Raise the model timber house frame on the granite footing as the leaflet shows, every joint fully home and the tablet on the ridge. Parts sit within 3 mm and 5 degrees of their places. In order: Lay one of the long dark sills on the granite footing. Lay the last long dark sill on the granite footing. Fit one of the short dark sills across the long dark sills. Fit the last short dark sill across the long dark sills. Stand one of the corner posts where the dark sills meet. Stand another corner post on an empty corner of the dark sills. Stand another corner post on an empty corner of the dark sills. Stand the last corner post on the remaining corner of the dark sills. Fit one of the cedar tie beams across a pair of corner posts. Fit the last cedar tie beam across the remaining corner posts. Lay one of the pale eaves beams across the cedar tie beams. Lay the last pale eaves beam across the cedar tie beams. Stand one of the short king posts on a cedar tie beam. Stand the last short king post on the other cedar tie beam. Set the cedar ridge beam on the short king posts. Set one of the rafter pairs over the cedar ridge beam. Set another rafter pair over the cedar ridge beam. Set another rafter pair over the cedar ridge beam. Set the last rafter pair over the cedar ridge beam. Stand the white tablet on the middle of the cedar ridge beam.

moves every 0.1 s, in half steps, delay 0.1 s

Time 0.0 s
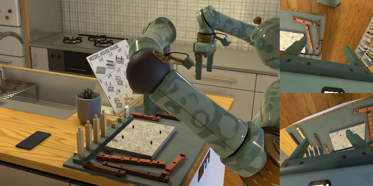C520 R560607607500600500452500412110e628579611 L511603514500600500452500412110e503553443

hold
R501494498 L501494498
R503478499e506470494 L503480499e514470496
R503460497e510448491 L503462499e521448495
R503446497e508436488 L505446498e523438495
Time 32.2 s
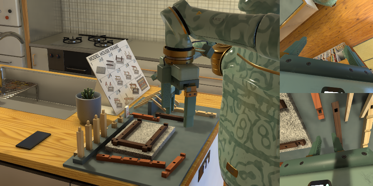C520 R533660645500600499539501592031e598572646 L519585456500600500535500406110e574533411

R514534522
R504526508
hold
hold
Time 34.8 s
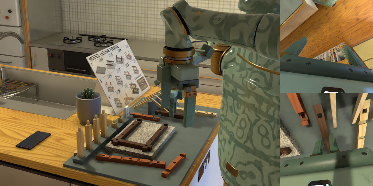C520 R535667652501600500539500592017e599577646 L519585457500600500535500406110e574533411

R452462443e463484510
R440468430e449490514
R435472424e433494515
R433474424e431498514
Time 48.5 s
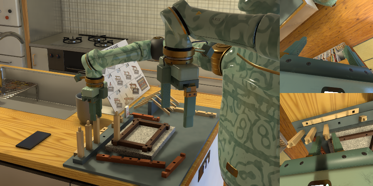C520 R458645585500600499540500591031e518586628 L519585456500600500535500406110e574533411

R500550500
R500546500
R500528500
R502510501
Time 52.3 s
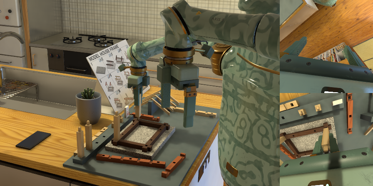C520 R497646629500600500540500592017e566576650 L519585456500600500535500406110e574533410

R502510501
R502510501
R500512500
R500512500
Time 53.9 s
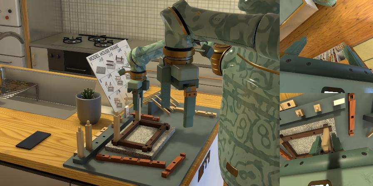C520 R497651629500600500539500592031e564576650 L519585456500600500535500406110e574533410

R500450500
R500428500e513496500
R498418495e506494500
R484430480e484498498
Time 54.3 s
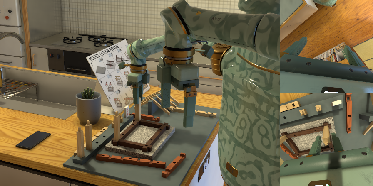C520 R497641629500600500540500592031e566575650 L519585456500600500535500406110e574533411

R469450462
R453478441
R441492426
R434498417
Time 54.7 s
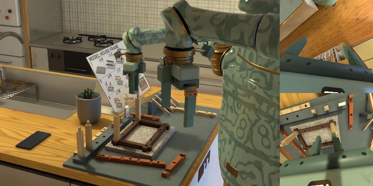C520 R491630621500600500540500592031e559575649 L519585457500600500535500406110e574533411

R432498415
R433500413
R434500415
R434500415
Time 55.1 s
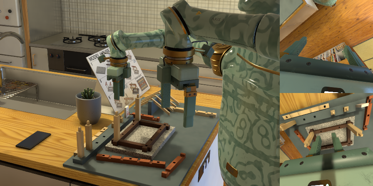C520 R477630604500600499540501592031e539580643 L519585456500600500535500406110e574533411

R434498415e415518440
R432498415e418512433
R433498419e423508429
R441502426
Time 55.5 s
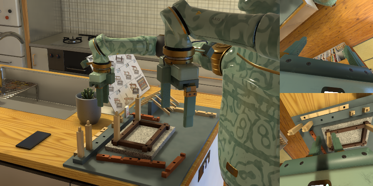C520 R463631586501600499540500592031e520585631 L519585456500600500535500406110e574533411

R452510439
R469524462
R485534482
R495524496
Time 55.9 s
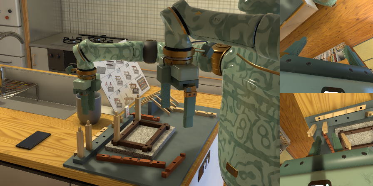C520 R453633572501600499540500592031e509587618 L519585456500600500535500406110e574533411

hold
hold
hold
hold
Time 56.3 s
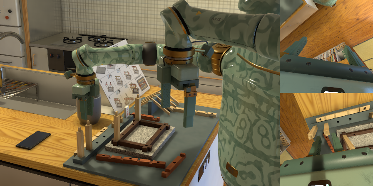C520 R452637572500600499540501592031e509588618 L519585456500600500535500406110e574533411

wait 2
R502500501
hold
R502498501
hold
R502500501
R503510499500502500500
R505522498
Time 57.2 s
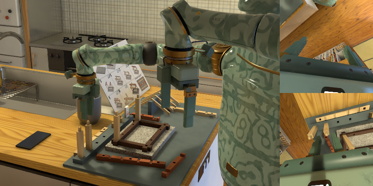C520 R452637572500600499540501592031e509588618 L519585456500600500535500406110e574533411

R503536499
R502546501
R500548500
R500550500
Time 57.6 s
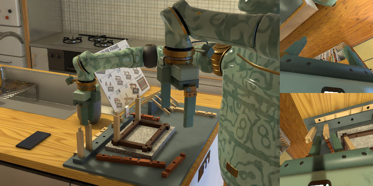C520 R453642572500600499541501591031e510591618 L519585456500600500535500406110e574533411

R502550501
R503546499
R501528498
R500510500
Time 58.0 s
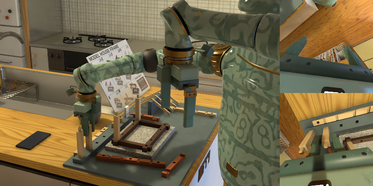C520 R453654572501600499541501591031e510596617 L519585456500600500535500406110e574533411

hold
hold
R502498501500500500469
hold
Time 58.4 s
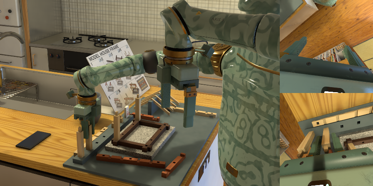C520 R453656572500600499541501591031e510596617 L519585456500600500535500406110e574533411

hold
hold
R500494500
R500472500
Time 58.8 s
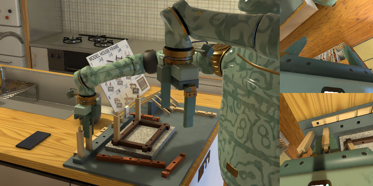C520 R453656572500600499541501591017e510596617 L519585456500600500535500406110e574533411

R506450500
R526444499
R549454498
R579468498
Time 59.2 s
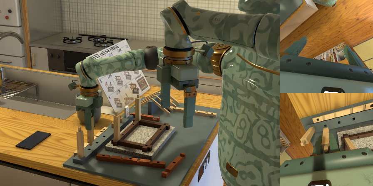C520 R456646571500600499541501591017e511593619 L519585456500600500535500406110e574533411

R602480500
R614486500
R618486497
R620488497
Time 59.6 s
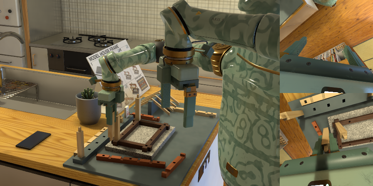C520 R477642571499600499541501591017e519589629 L519585456500600500535500406110e574533411

R618488497501498498500
R607492497
R590500498
R559518500
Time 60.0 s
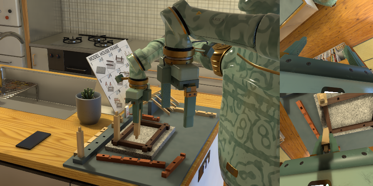C520 R499639571499600499540501592017e529585637 L519585456500600500535500406110e574533411

R532532500
R513526500
hold
hold
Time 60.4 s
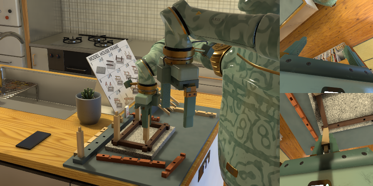C520 R505644571500600499540501592017e532585639 L519585456500600500535500406110e574533411

hold
R501506498
R503512499
R503514499
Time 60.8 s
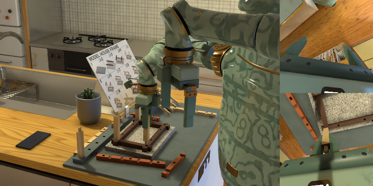C520 R505645570500600499540501592017e532585639 L519585456500600500535500406110e574533411

R503510499
R502510501
R500512500
R500512500
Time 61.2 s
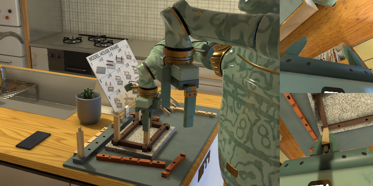C520 R506648570500600499540501592017e532586639 L519585456500600500535500406110e574533411

R500510500
R500510500
R501510498
hold
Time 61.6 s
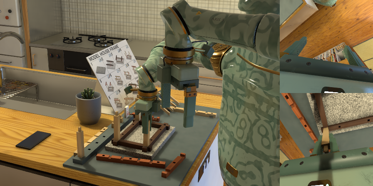C520 R506650570500600499540501592017e531586639 L519585456500600500535500406110e574533411

hold
R500502500
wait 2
R502502501500500500514
hold
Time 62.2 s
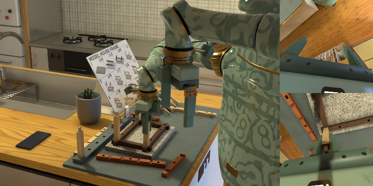C520 R506650570500600499540501592017e531587639 L519585456500600500535500406110e574533411

hold
hold
R500486500
R500462500
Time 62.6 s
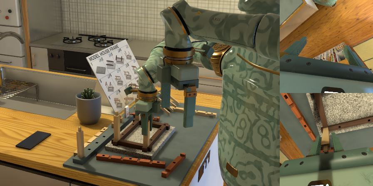C520 R506651570500600499540501592031e531587639 L519585456500600500535500406110e574533411

R500438500
R498420499
R486424497
R467440493
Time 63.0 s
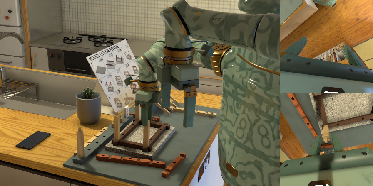C520 R505639570499600499540501592031e532584639 L519585456500600500535500406110e574533411

R441466488
R415484483e452504466
R401496480
R395500480
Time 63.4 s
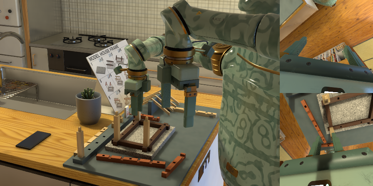C520 R494630568500600499540501592031e525584634 L519585456500600500535500406110e574533411

R393500479
R393498479499502502500
R395498478
R395500478
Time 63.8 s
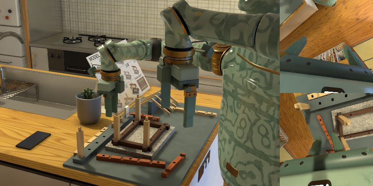C520 R472630564501600499540500592031e513586623 L519585456500600500535500406110e574533411

R403502481
R415506483
R437516486
R465532492
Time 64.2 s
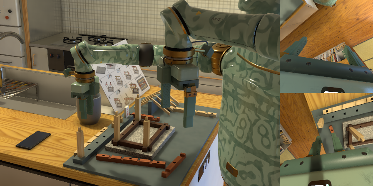C520 R452631560502600499541500591031e504588609 L519585456500600500535500406110e574533411

R484532498
R496518501
hold
hold
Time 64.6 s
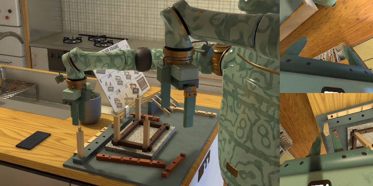C520 R447637559501600499541501591031e502591605 L519585456500600500535500406110e574533411

hold
R503510499
R504522499
R503536499
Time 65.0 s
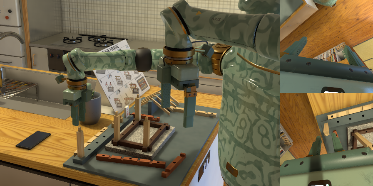C520 R447637559500600499541501591031e502591606 L519585456500600500535500406110e574533410

R501544498
R501550498
R500552500
R499550502
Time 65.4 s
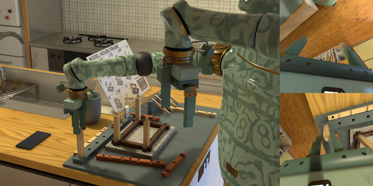C520 R447646558501600499541501591031e503596605 L519585456500600500535500406110e574533410

R502546501
R502528501
hold
R500500500
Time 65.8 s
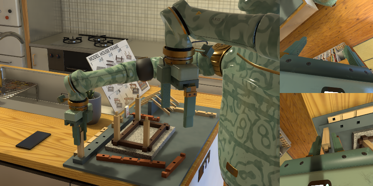C520 R447656558501600499541501591031e504600605 L519585456500600500535500406110e574533410

hold
R503500499500500500469
hold
R500498500
R500498500
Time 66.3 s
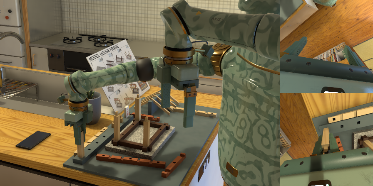C520 R447656558500600499541501591017e504600605 L519585456500600500535500406110e574533410

R500494500
R502472501
R505446504
R520426515
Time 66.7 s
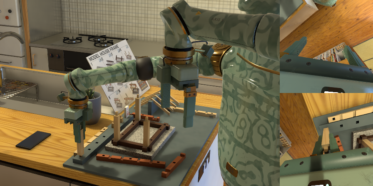C520 R447652558500600499541501591017e504599605 L519585456500600500535500406110e574533410

R539418528
R556420541
R565422550
R571426552
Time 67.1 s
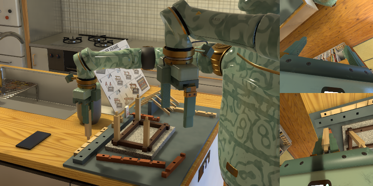C520 R455635565499600499541501591017e507592614 L519585456500600500535500406110e574533410

R573428553
R573426553
R573428553
R574446554
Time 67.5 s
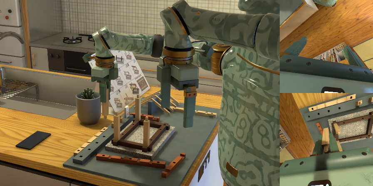C520 R470620576499600499541501591017e517583628 L519585456500600500535500406110e574533410

R576470556
R581504560
R586530564
R586544562
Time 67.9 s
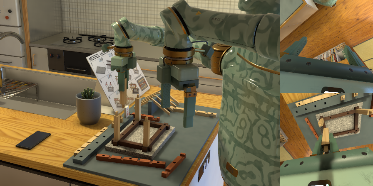C520 R486616588499600499541501591017e532579639 L519585456500600500535500406110e574533410

R586546562
R586548562e619492535
R586548562
R584548561
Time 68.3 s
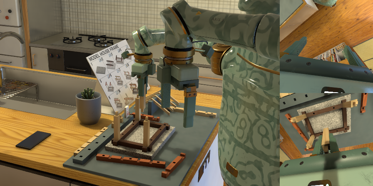C520 R504626601499600500540500591017e556577649 L519585456500600500535500406110e574533410

R583548561
R578548555498498499500e616514494
R570548548e602524487
R548550534e570524488
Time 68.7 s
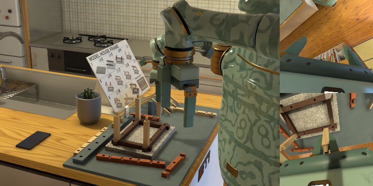C520 R520636614499600499540501592017e582578650 L519585456500600500535500406110e574533411

R522546516e530518494
R507530505
hold
hold
